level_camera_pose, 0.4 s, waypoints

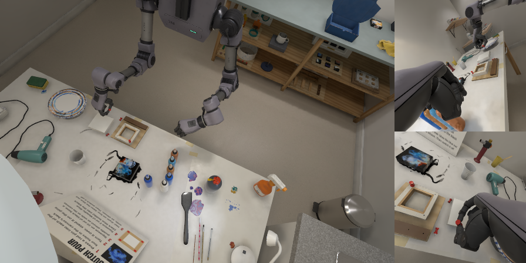R -345 1058 648, 24 96 17, -56 28 -78, 1, tips 15 34 109, 22 55 110, 5 45 63, -12 43 56, -28 40 52. L 44 1019 522, -38 92 -9, 90 39 21, 0, tips 21 -44 80, 20 -47 124, 5 -44 74, -11 -40 66, -27 -38 60. Base. Camera 1914, 13 88 46, 99 -14 0
R414765412524596517444528422001t500500500i500500500m500500500r500500500l500500500 L511755381462592491590539521000t500500500i500500500m500500500r500500500l500500500 B500500500

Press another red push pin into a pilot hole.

R434769402551586508470526408001t502510495i499491494l500500499 L487759384460591505591540489000i500499501
